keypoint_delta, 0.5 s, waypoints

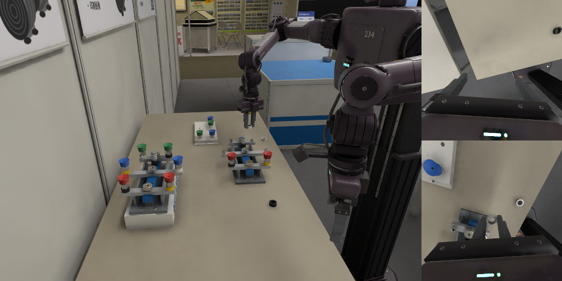R 165 505 1201, -1 100 1, 90 0 43, 24. L 256 419 483, 0 100 0, 30 0 95, 110. Base. Camera 609, -1 44 90, 100 2 0

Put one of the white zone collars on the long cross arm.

R548475323521500509479500489 L501500499499500500499500500
